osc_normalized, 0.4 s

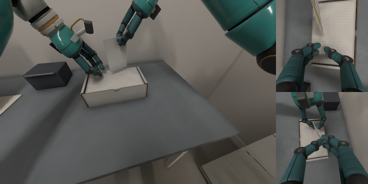R 531 -50 947, 15 60 -79, 99 -8 13, 0, tips 0 -5 145, 12 5 147, -12 8 146. L 524 48 856, 18 -42 -89, -98 0 -20, 11, tips 0 14 147, 12 -11 147, -12 -15 149. Base. Head -14 42. Camera 189 -20 1023, 72 -18 -67, -24 -97 0

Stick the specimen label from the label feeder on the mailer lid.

[-0.101, 0.024, -0.026, 0.046, -0.506, -0.195, 1.00, 0.000, 0.000, 0.000, 0.000, 0.000, 0.000, 0.000, 0.000, 0.000, 0.033, 0.016, 0.172, 0.093, 0.041, 0.025, 0.88, 0.000, -0.010, -0.003, 0.000, 0.000, 0.000, 0.000, 0.025, -0.009, 0.000, 0.000, 0.000, 0.000, 0.000]
